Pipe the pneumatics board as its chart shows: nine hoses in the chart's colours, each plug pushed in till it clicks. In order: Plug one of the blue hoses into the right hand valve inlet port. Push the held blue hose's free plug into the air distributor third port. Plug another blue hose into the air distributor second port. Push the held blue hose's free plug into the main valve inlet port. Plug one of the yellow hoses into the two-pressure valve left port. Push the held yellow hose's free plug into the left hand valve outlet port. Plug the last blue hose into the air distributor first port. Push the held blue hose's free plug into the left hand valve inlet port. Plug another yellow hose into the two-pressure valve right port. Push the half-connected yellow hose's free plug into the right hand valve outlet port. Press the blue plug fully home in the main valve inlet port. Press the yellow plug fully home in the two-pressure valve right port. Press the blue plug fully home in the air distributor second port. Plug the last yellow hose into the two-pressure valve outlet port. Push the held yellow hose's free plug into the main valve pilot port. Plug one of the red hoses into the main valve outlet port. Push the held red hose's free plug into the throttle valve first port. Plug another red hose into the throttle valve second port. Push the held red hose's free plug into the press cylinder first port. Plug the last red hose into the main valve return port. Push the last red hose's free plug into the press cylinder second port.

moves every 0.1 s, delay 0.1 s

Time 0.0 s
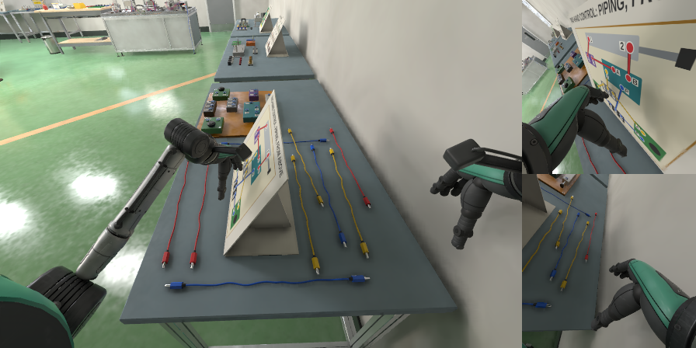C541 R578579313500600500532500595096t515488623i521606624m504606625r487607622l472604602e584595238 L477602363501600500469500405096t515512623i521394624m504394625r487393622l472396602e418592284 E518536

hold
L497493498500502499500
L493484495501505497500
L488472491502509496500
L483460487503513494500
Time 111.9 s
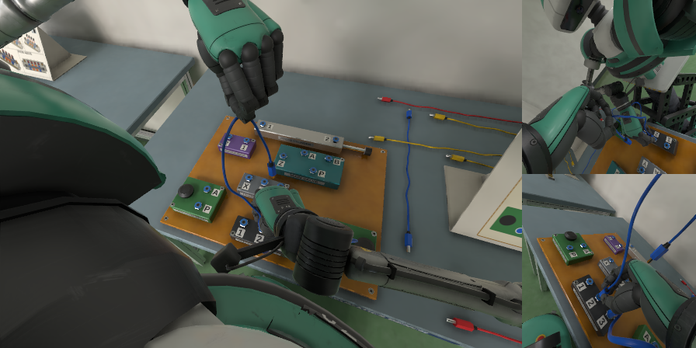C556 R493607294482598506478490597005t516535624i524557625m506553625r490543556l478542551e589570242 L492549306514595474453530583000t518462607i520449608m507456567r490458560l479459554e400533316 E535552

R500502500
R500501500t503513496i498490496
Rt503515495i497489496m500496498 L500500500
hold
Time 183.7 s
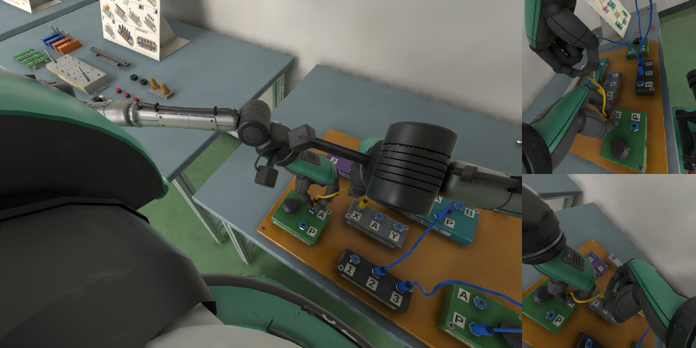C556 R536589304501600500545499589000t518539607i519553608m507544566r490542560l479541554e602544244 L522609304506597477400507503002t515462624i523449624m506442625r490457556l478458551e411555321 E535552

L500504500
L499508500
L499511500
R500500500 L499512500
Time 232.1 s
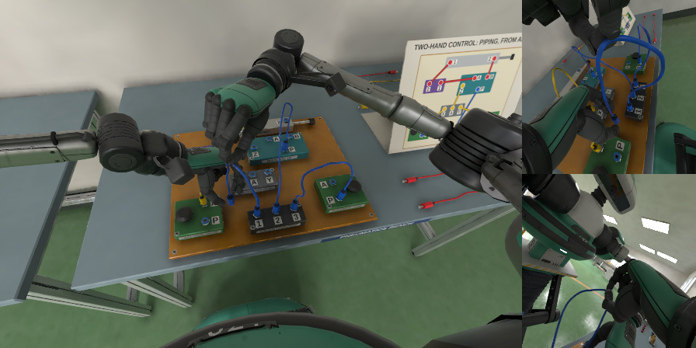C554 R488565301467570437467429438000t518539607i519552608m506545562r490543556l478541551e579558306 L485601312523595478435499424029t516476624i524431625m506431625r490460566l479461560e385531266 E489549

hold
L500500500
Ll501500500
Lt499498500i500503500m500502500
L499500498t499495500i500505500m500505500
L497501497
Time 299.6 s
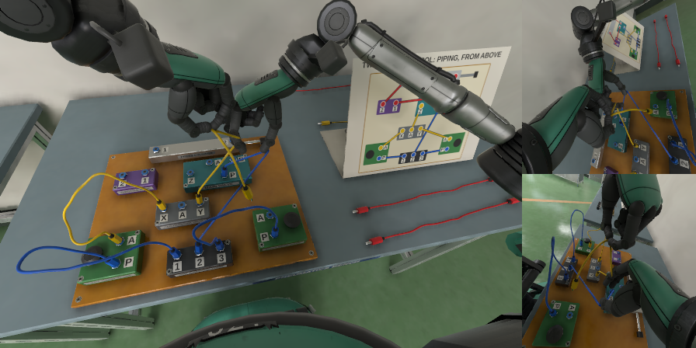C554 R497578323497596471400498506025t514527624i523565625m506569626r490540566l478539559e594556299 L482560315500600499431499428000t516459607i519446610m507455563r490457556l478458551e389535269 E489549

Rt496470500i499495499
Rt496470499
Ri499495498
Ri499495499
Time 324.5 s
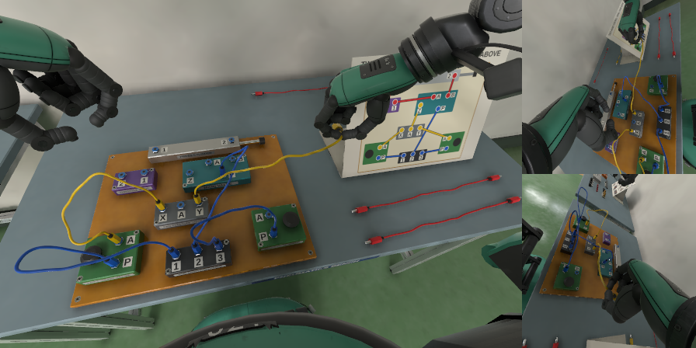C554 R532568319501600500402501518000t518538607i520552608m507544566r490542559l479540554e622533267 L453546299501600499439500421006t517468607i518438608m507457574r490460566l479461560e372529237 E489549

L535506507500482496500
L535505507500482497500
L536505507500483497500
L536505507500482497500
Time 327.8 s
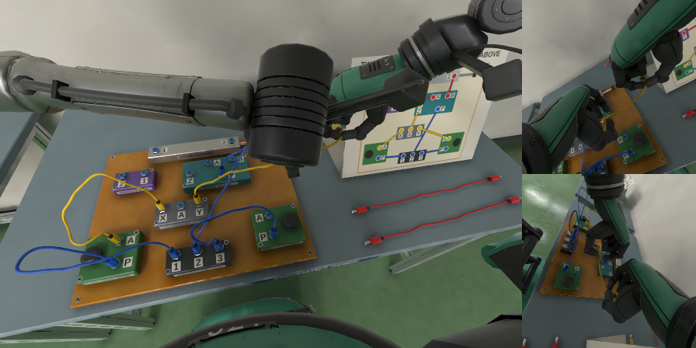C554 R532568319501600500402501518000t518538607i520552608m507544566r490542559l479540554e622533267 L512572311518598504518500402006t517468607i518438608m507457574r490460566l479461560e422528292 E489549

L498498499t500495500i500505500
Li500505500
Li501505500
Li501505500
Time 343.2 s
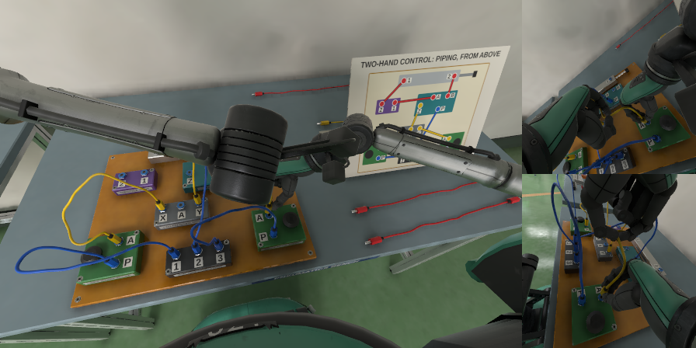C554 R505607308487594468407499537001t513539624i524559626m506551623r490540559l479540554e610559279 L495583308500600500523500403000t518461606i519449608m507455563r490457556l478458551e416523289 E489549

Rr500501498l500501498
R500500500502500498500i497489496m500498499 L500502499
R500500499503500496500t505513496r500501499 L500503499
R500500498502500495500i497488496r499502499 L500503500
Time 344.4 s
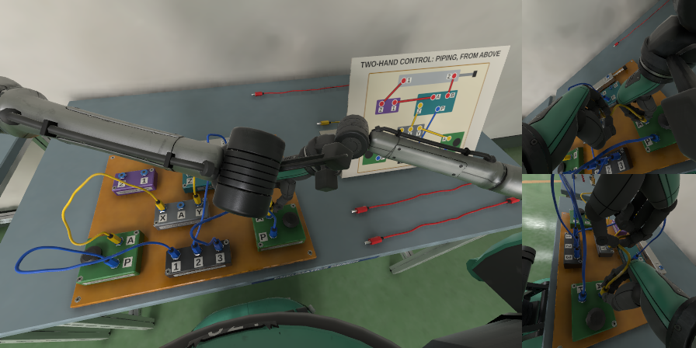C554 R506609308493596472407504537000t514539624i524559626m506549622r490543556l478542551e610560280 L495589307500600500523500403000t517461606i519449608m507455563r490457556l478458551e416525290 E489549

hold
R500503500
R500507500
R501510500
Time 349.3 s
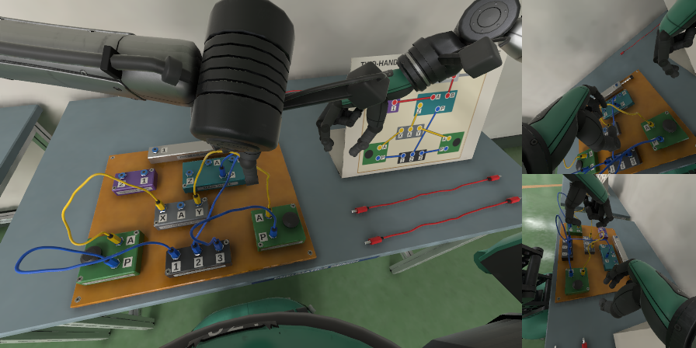C554 R536574321493596471407504536029t515525624i524569625m506568625r490541566l478539559e621536269 L493567309500600501522501402024t517481607i516426607m506456574r490460566l479461560e413516287 E489549

R471490529501493500500t500499500e469530545 L464482525502506498500
R468488532501492500500e463523547 L461480528502506498500
R468488533501492501500 L461480528503506498500
R469489531501492501500 L461479527503506498500
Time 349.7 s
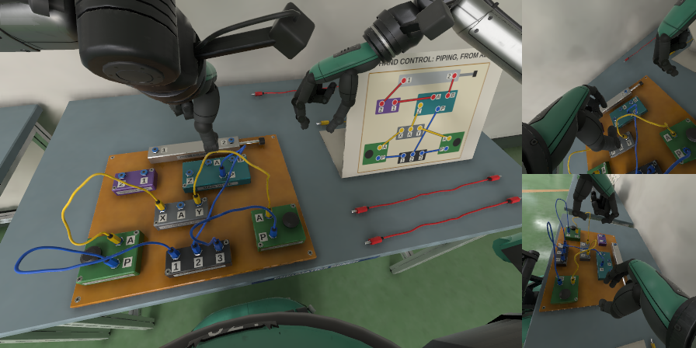C554 R525570333495596472404503527031t515524624i524570625m506570625r490541566l478539559e609548287 L480560319502600503514503401024t517481607i516426607m506456574r490460566l479461560e397517277 E489549

R468491528502492501500 L461479526503506498500e473503470
R464498522502492501500 L462479526503506497500e478502472
R460506516502492501500 L462480527503506497500
R457511512502491500500 L461480528503506498500
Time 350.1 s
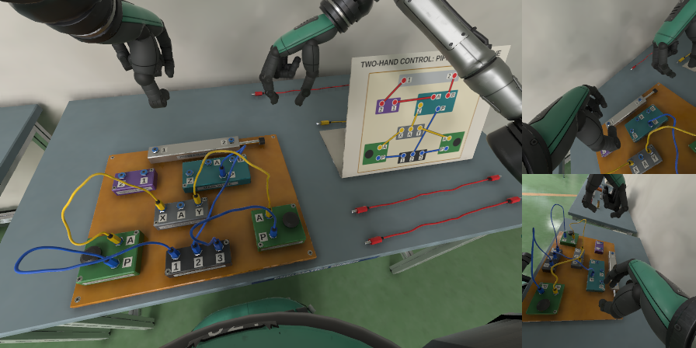C554 R510567345498596472401502514031t515524624i524570625m506570625r490541566l478539559e590551303 L463551331506600506505506400024t517481607i516426607m506456574r490460566l479461560e385518264 E489549

R456512510502491501500 L461480527503506498500
R457513509502492501500 L461482522503506498500
R460516507502493501500 L462485515503507498500
R467523502502495501500 L462492498504508498500
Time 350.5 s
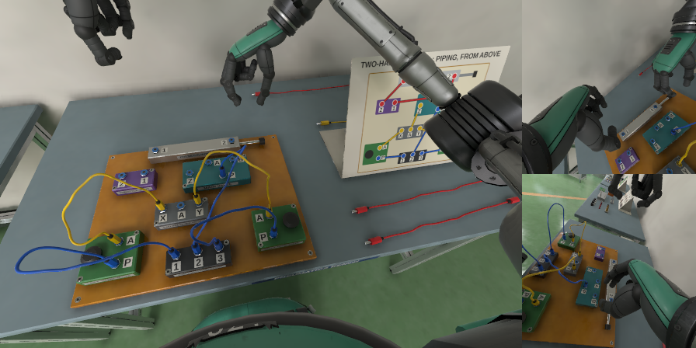C554 R491572350501596474400501501031t515524624i524570625m506570625r490541566l478539559e572552311 L447542343510599509496510401024t517481607i516426607m506456574r490460566l479461560e380521257 E489549

R475531496 L461500480504508497500
R482537491 L461504469504508497500
R486538489e499516495 L461505465504509497500
R491536488 L462506465503509497500
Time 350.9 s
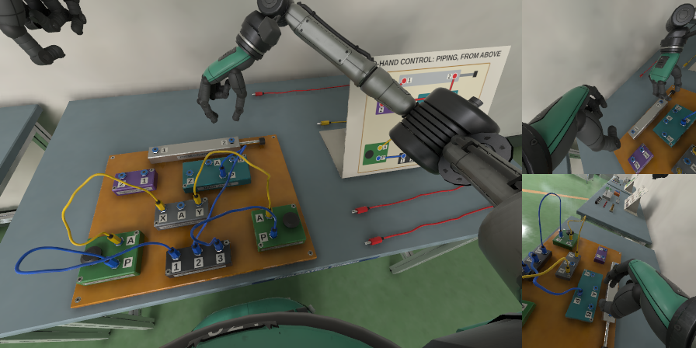C554 R480585349502597475400501496031t515524624i524570625m506570625r490541566l478539559e564556311 L430541337516598513484516403024t517481607i516426607m506456574r490460566l479461560e373526239 E489549

R495531489500499500500 L462507465503509497500
R497528490500499499500 L462507465503509497500
R498526490 L463506466503509497500
R499520491501499500500 L470505473502507498500
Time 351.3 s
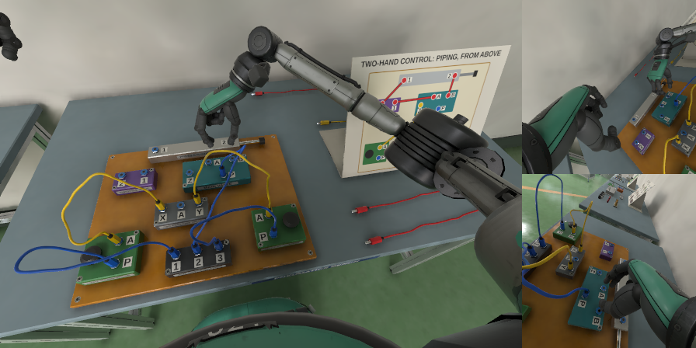C554 R476599344502597475400501495031t515524624i524570625m506570625r490541566l478539559e564562309 L413544322522596517472522407024t517481607i516426607m506456574r490460566l479461560e371529215 E489549

R499514494 L479504481501505498500
R500507497 L490502491500503499500
L497501498
hold
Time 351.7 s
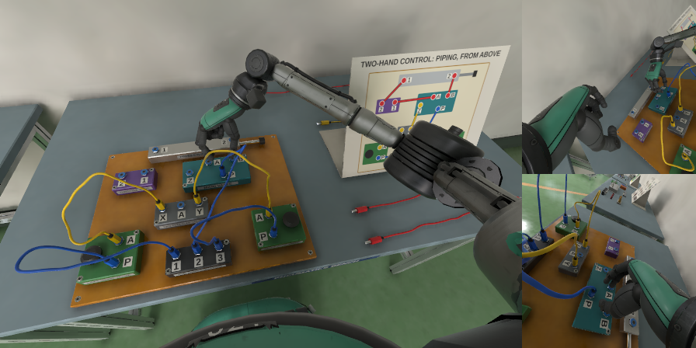C554 R476605342503597476400501494031t515524624i524570625m506570625r490541566l478539559e565565307 L403545314526595518466526410025t517481607i516426607m506456574r490460566l479461560e373529204 E489549

hold
hold
hold
R500501498
R500503494
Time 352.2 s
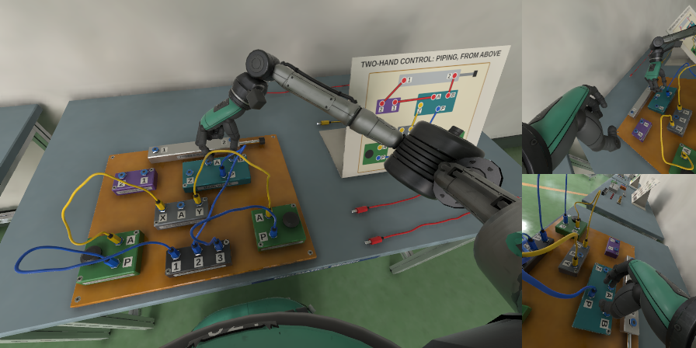C554 R476605341503597476400501494031t515524624i524570625m506570625r490541566l478539559e565565307 L403546314526595517465526410025t517481607i516426607m506456574r490460566l479461560e373529204 E489549

R501505490
R501506488
R501505489
R501504491
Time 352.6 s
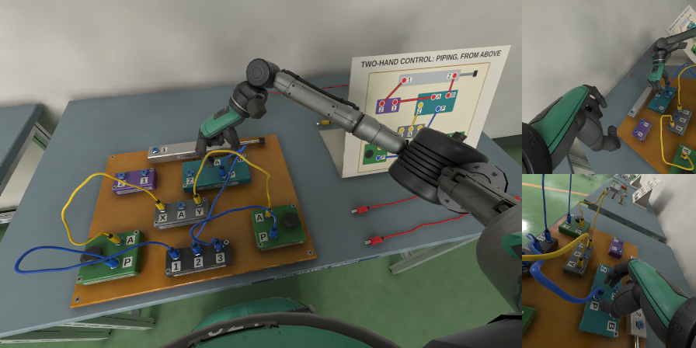C554 R476607337502597476400501494031t515524624i524570625m506570625r490541566l478539559e567567306 L403546314526595517465526410025t517481607i516426607m506456574r490460566l479461560e373529204 E489549

hold
hold
hold
R500501498t500505500i500496500m500496500
R501502496
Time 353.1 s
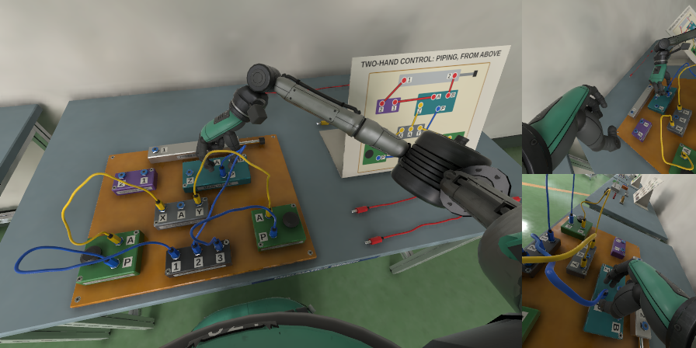C554 R476608336502597476400501494031t515524624i524570625m506570625r490541566l478539559e568568305 L403546314526595517465526410025t517481607i516426607m506456574r490460566l479461560e373529204 E489549

R501502497i500496500
Rt500504500i500496500m500496500
Rt500504500i500496500
Ri500496500m500496500
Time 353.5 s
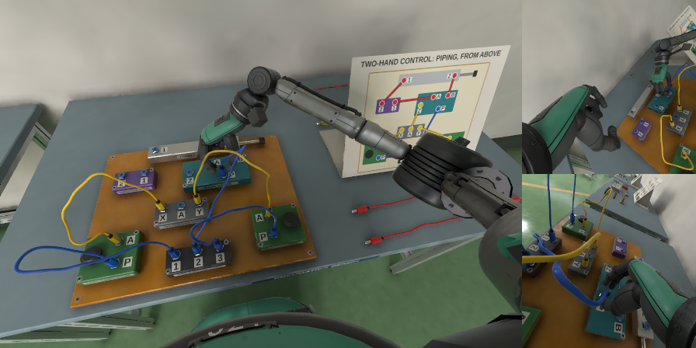C554 R476609335502597476400501494022t515529624i524565625m506566625r490541566l478539559e569568304 L403546314526595517465526410025t517481607i516426607m506456574r490460566l479461560e373529204 E489549

Rt500504500i500496500m500496500
Rt500504500i500496500m500496500
Rt500504500i500496500m500496500
Rt500499500i500496500m500496500
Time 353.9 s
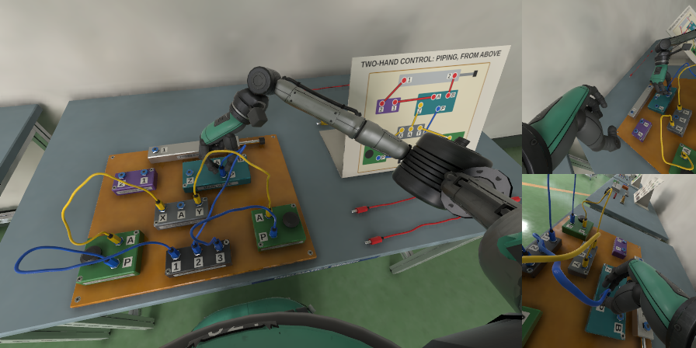C554 R476609335502597476400501494012t515533624i524560625m506561625r490541566l478539559e569568304 L403546314526595517465526410025t517481607i516426607m506456574r490460566l479461560e373529204 E489549

Ri500496500m500501500
Ri500495500
Ri500495500
Ri500495500
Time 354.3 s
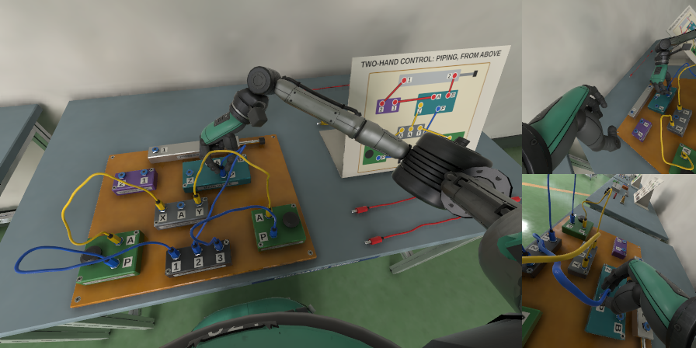C554 R476609335502597476400501494011t515532624i524555625m506560625r490541566l478539559e569568304 L403546314526595517465526410025t517481607i516426607m506456574r490460566l479461560e373529204 E489549

Rt500507498i499499499m500497499r500500499
Rt501514496i498497498m500494498r500500497l501501498
Rt500500501i500499500m500496500r500499500l501500500
Rt500502500i500498500m500499500
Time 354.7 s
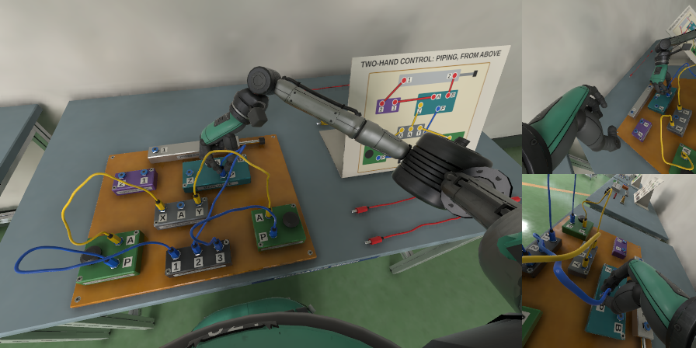C554 R476609335502597476400501494005t515535624i523551625m506560625r490541565l479539559e569568304 L403546314526595517465526410025t517481607i516426607m506456574r490460566l479461560e373529204 E489549

R500501500t500508498i499495499m500496498r500500499l500500499
R501505500t501516494i498494497m500494496r500500497l500500497
R501508500t501513495i499496498m500495497l501500497
R501510500t501514495i499496498m500494498r500500497l501501497 L500500500
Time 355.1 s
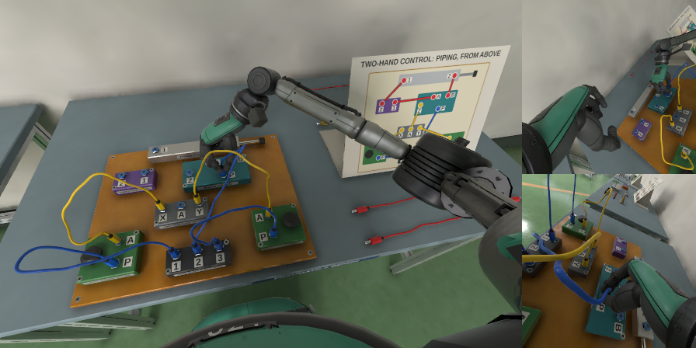C554 R476609335502597476400501494004t516536624i523549625m506559624r490540564l479539557e569568304 L403546314526595517465526410025t517481607i516426607m506456574r490460566l479461560e373529204 E489549

R501511500500500499500t500513495i499495498m500493497r500500497
Rl500500498
Rt498511496i499495498r500501497l500500498
hold
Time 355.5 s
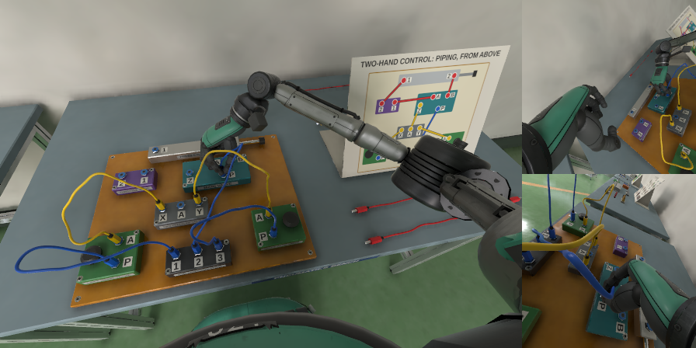C554 R476611335502597476400501494000t517538623i523548624m506559624r490540561l479540554e568569304 L403546314526595517465526410025t517481607i516426607m506456574r490460566l479461560e373529204 E489549

hold
R501507501m499493498r500501498l500501498
R501508501
R501508501
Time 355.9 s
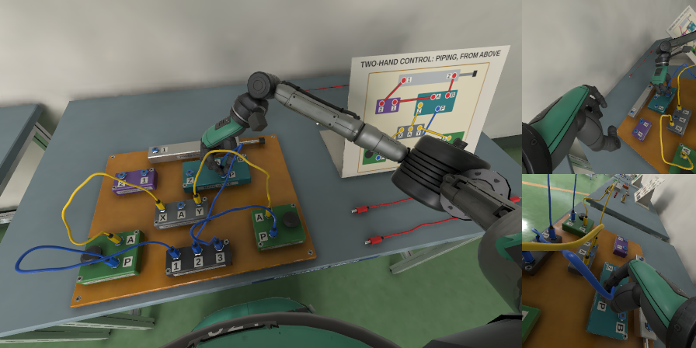C554 R476612335502597476400501494000t517538623i523548624m506559623r490541558l479540553e568569304 L403546314526595517465526410025t517481607i516426607m506456574r490460566l479461560e373529204 E489549

Rr500501499l500501499
hold
hold
R501503501t498506498i499498499m500497499
R501501501t500501500i500499500m500499500r500499500
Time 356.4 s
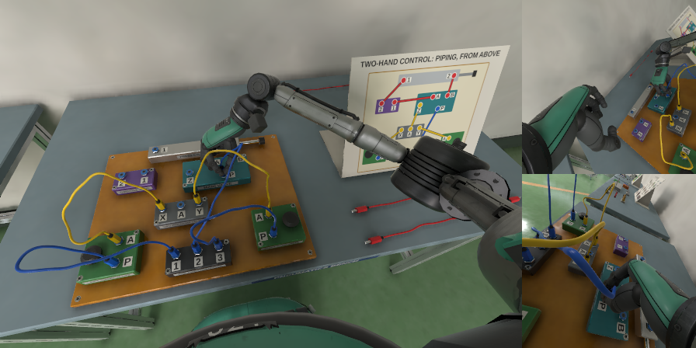C554 R476612335502597476400501494000t517538623i523548624m506559624r490542557l478541551e568570304 L403546314526595517465526410025t517481607i516426607m506456574r490460566l479461560e373529204 E489549

R501501501t500499500i500501500m500501500
Rt500498500i500502500m500502500
Rt500498500i500503500m500502500
Rt500497500i500503500m500503500
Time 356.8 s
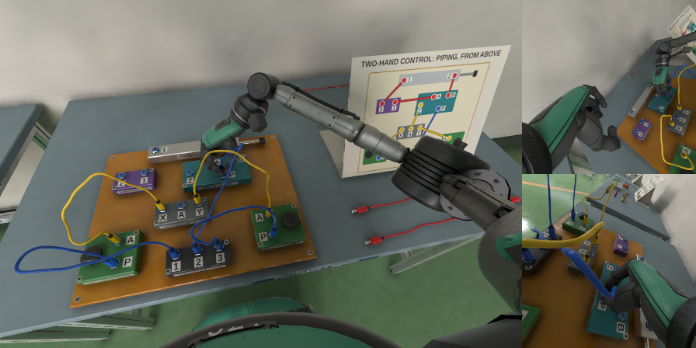C554 R477612335503597476400501494004t517536623i523549624m506561624r490541557l478541551e568569304 L403546314526595517465526410025t517481607i516426607m506456574r490460566l479461560e373529204 E489549

Rt499491501i501514501m500510501r500499502l500499501
Rt498491501i502521501m500512501r500499506l501498505
Ri500521500m500507501l500499504
Rt499496500i499510500m501501500l500499503
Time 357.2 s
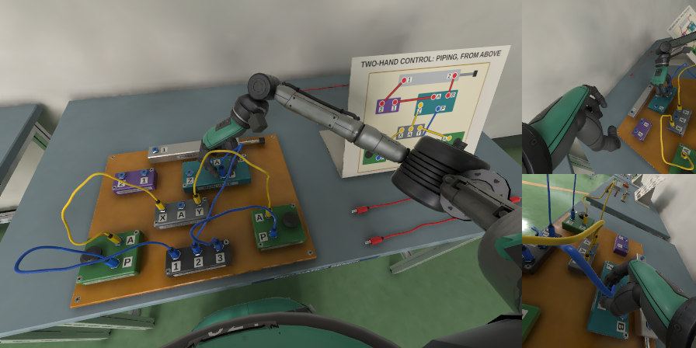C554 R477612335503597476400501494026t516528624i525566625m506571625r490540560l478540554e569569304 L403546314526595517465526410025t517481607i516426607m506456574r490460566l479461560e373529204 E489549

R500498500i499500500m501497500r500500502l500501503
R499493501i500497501r500500502l500500503e501494503
R499488503 Le499503501
R499491503r500500502l500500502
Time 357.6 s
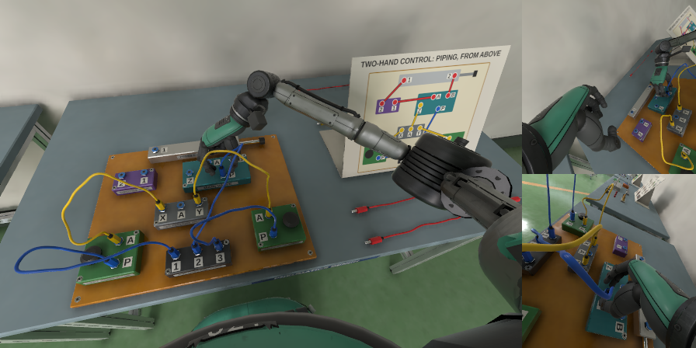C554 R476610335503597476400501494029t516525624i524570625m507569625r490540564l478540557e568568304 L403546314526595517465526410025t517481607i516426607m506456574r490460566l479461560e373529204 E489549

Ri500499500r500500502
R500499500l501499502
Rl501499501
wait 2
Rt499504500i500495500m500496500
hold
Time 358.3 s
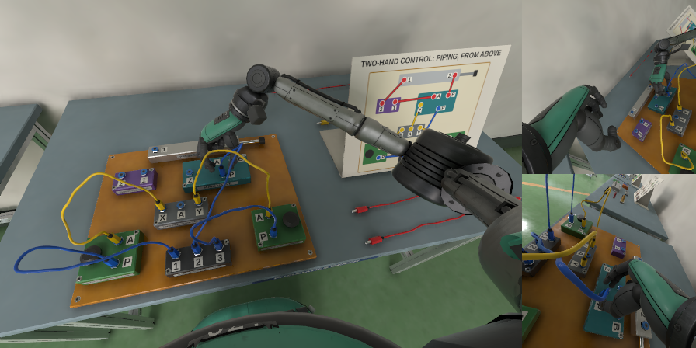C554 R476609336503597476400501494029t516525624i524569625m507569625r490540566l479539560e568567305 L403545314526595517465526410025t517481607i516426607m506456574r490460566l479461560e373529204 E489549

Ri500495500m500496500
Rt500503500i500495500m500496500
Rt500503500i500495500m500496500
Rt500503500i500495500m500496500
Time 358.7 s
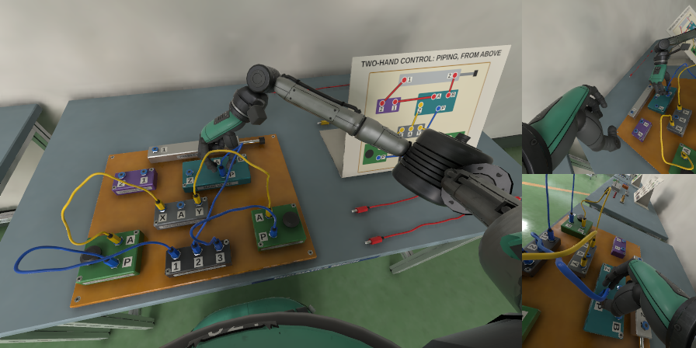C554 R476609336503597476400501494019t515529624i524563626m507564625r490540566l479539560e568567305 L403545314526595517465526410025t517481607i516426607m506456574r490460566l479461560e373529204 E489549

Rt500503500i500494500m500496500
Rt500503500i500494500m500496500
Rt500503500i500494499m500496500
Rt500504500i500494499m500495500
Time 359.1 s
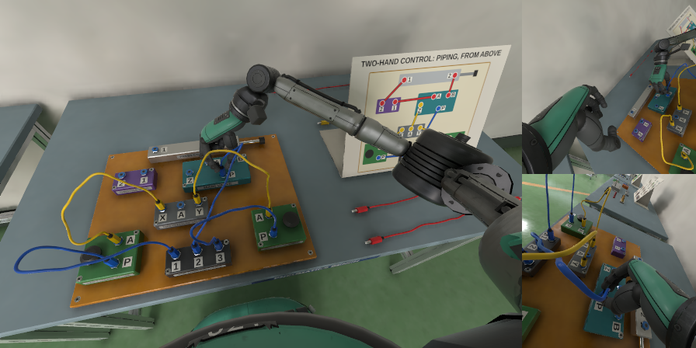C554 R476609336503597476400501494010t515533624i524556626m507559625r490540566l479539560e568567305 L403545314526595517465526410025t517481607i516426607m506456574r490460566l479461560e373529204 E489549

Rt500499500i499499499m500495500
Rt500502499i499499499m499499499
Rt501509497i498497499m499497498r500500498l500500498
Rt501514496i499495498m499496497r500500497
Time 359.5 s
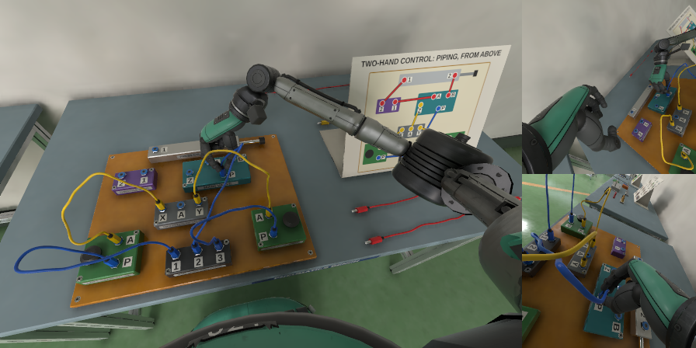C554 R476609336503597476400501494007t515533624i524553625m507556626r490540566l479539560e568567305 L403545314526595517465526410025t517481607i516426607m506456574r490460566l479461560e373529204 E489549

Rt501508498i499497499m500498499l501500497
Rt500504499r500500497
Rt500505499i499497500m500497499r500500497l500500498
Rt501506498i499496499l500500498
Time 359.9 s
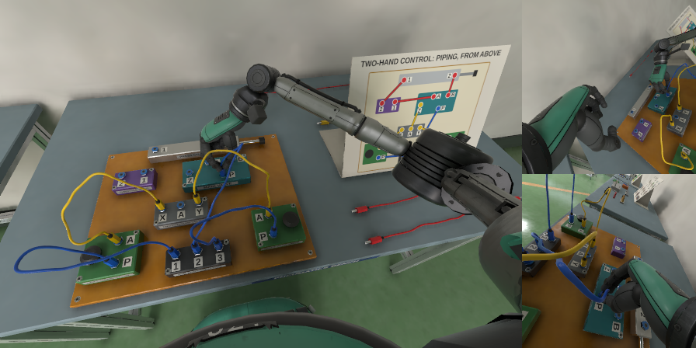C554 R476608336503597476400501494002t515537623i523552625m506556625r491540563l479539557e568567305 L403545314526595517465526410025t517481607i516426607m506456574r490460566l479461560e373529204 E489549

Rt501508498m500496499r499501498l500501498
Rt501510497i499495498m500495498
Rt501511497i499494498m500494498r500501498l500501499
Rt501512496m500494497r500501498l500501498
Rt501513496i499493498m499493497
R500503500t501514495i498492497m499492496r500501498l500501498
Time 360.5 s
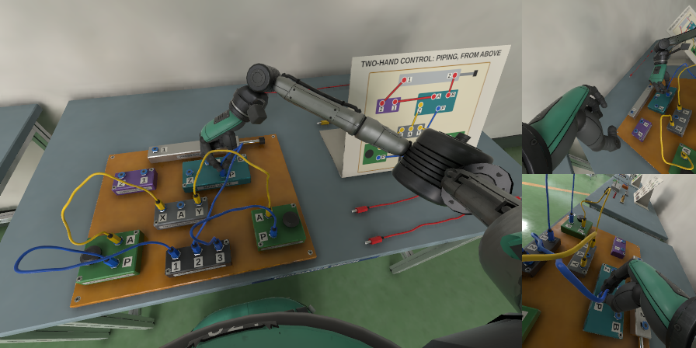C554 R476608336503597476400501494001t515538624i523551625m506556625r490541559l479541554e568567305 L403545314526595517465526410025t517481607i516426607m506456574r490460566l479461560e373529204 E489549

R501507500t501515495m499491496
R501510500
R502512500r499501499l500500499
R501513500
